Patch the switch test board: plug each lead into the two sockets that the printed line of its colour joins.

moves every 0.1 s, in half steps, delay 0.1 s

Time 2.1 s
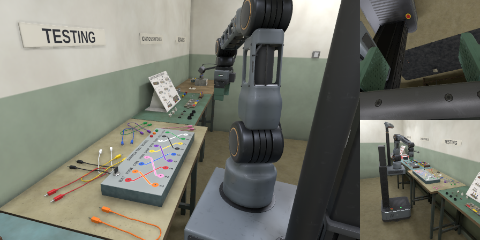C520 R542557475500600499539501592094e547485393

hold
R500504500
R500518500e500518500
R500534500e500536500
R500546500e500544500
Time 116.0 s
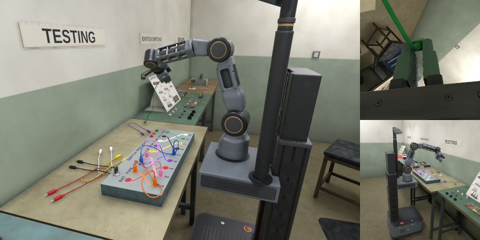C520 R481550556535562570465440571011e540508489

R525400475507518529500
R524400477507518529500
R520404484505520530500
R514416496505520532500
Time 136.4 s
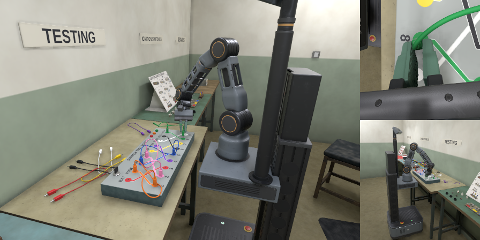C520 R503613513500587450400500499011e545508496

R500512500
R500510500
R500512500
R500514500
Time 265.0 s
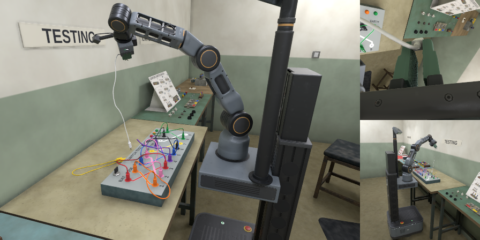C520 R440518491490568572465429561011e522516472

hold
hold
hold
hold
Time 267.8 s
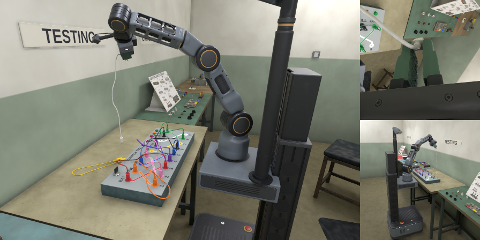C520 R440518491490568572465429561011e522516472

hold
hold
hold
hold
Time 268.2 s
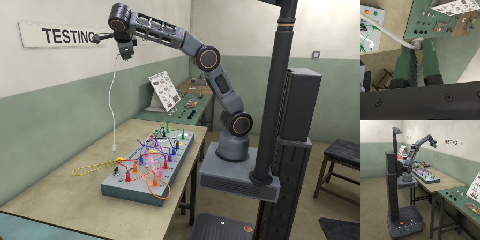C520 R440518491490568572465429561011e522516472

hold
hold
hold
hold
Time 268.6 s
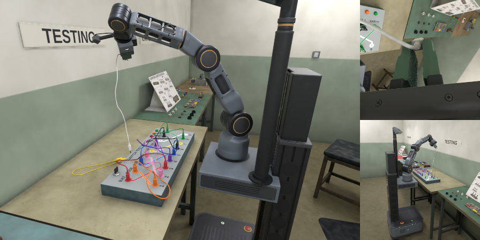C520 R440518491490568572465429561011e522516472

hold
hold
hold
hold
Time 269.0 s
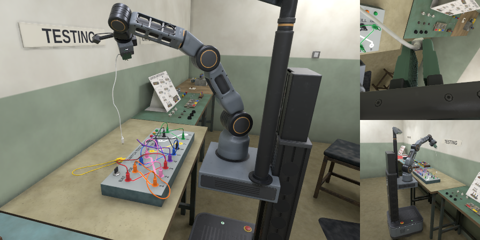C520 R440518491490568572465429561011e522516472

hold
hold
hold
hold
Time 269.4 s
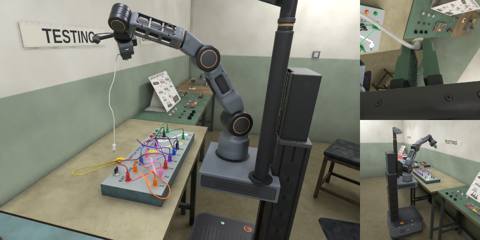C520 R440518491490568572465429561011e522516472

hold
hold
hold
hold
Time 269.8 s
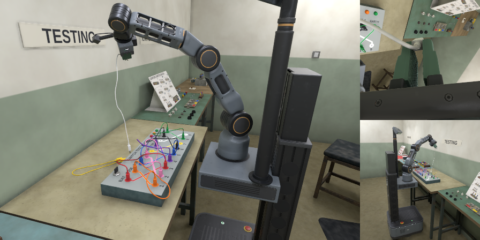C520 R440518491490568572465429561011e522516472

hold
hold
hold
hold
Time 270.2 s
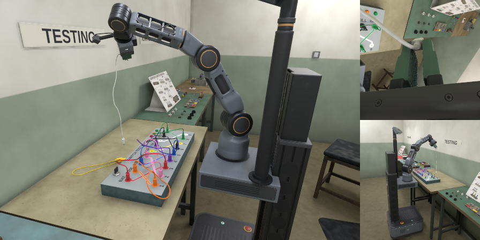C520 R440518491490568572465429561011e522516472

hold
hold
hold
hold
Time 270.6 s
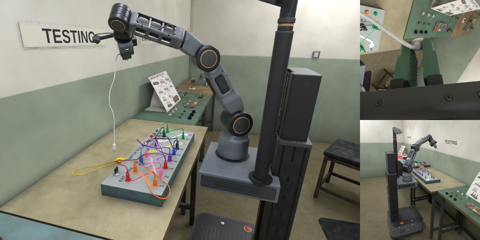C520 R440518491490568572465429561011e522516472

hold
hold
hold
hold
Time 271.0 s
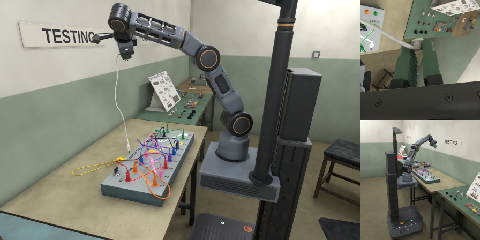C520 R440518491490568572465429561011e522516472

hold
hold
hold
hold
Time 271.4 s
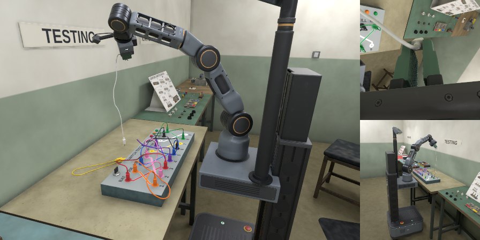C520 R440518491490568572465429561011e522516472

hold
hold
hold
hold
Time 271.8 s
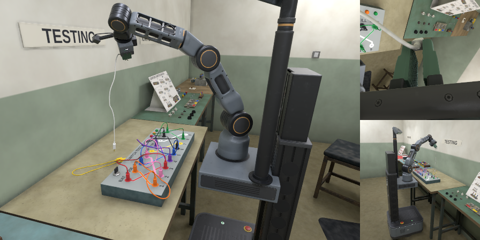C520 R440518491490568572465429561011e522516472

hold
hold
hold
hold
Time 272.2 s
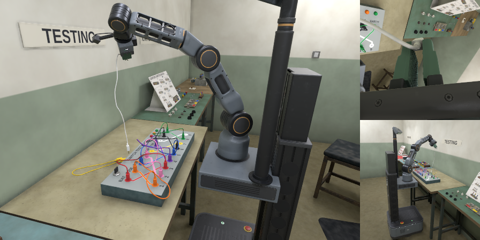C520 R440518491490568572465429561011e522516472

hold
hold
hold
hold
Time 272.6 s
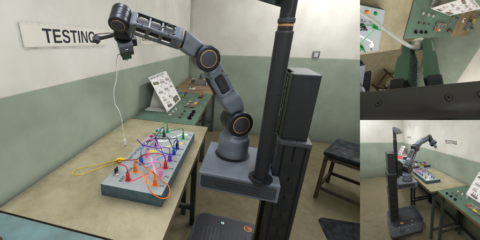C520 R440518491490568572465429561011e522516472

hold
hold
hold
hold
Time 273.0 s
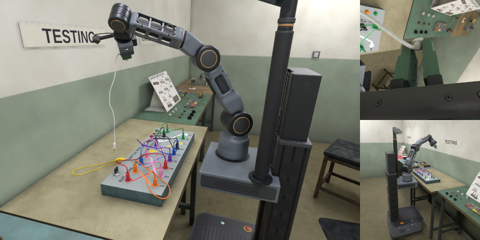C520 R440518491490568572465429561011e522516472

hold
hold
hold
hold
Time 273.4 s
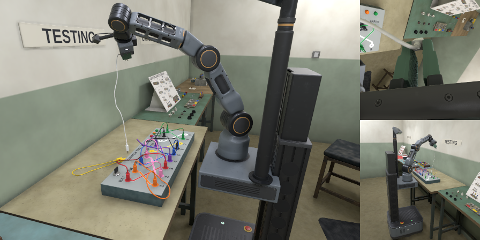C520 R440518491490568572465429561011e522516472

hold
hold
hold
hold
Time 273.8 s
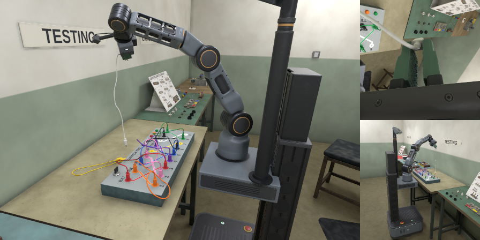C520 R440518491490568572465429561011e522516472

hold
hold
hold
hold
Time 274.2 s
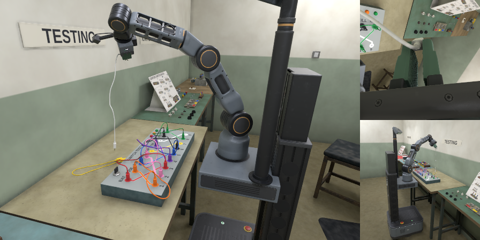C520 R440518491490568572465429561011e522516472

hold
hold
hold
hold
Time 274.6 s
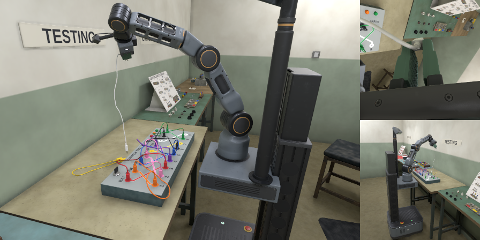C520 R440518491490568572465429561011e522516472

hold
hold
hold
hold
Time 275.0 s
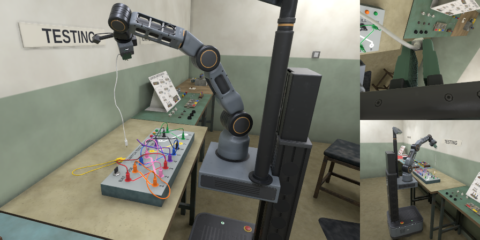C520 R440518491490568572465429561011e522516472

hold
hold
hold
hold
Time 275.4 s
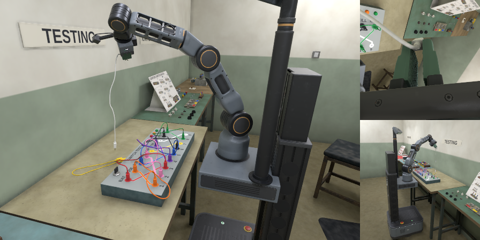C520 R440518491490568572465429561011e522516472

hold
hold
hold
hold
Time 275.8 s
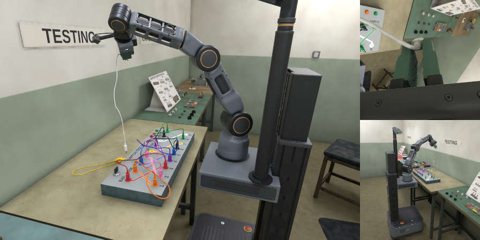C520 R440518491490568572465429561011e522516472

hold
hold
hold
hold
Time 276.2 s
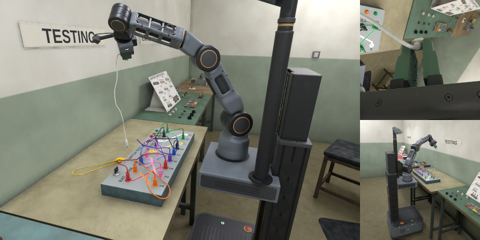C520 R440518491490568572465429561011e522516472

hold
hold
hold
hold
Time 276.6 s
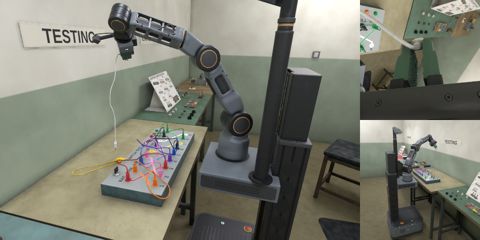C520 R440518491490568572465429561011e522516472

hold
hold
hold
hold
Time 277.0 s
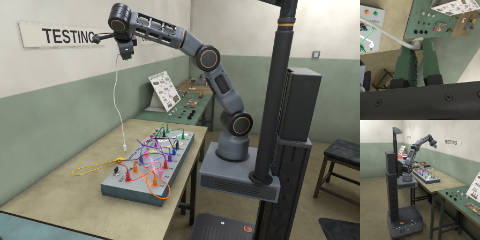C520 R440518491490568572465429561011e522516472

hold
hold
hold
hold
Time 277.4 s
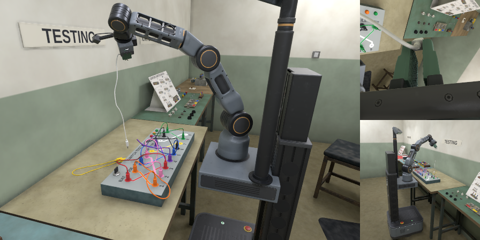C520 R440518491490568572465429561011e522516472

hold
hold
hold
hold
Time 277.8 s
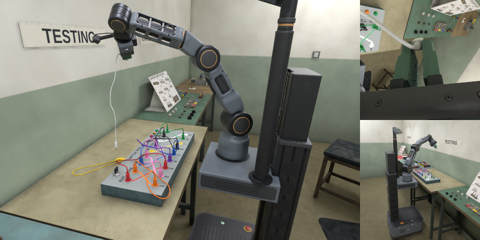C520 R440518491490568572465429561011e522516472

hold
hold
hold
hold
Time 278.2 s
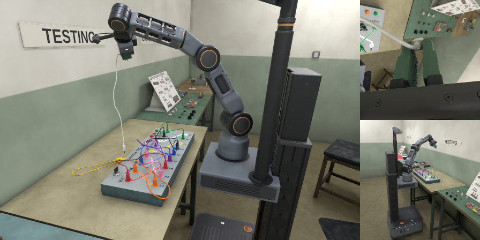C520 R440518491490568572465429561011e522516472

hold
hold
hold
hold
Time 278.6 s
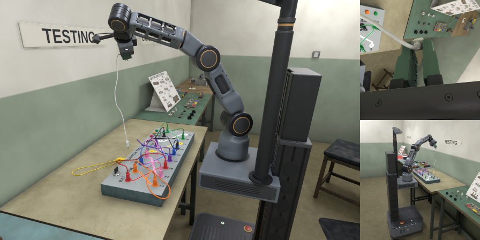C520 R440518491490568572465429561011e522516472

hold
hold
hold
hold
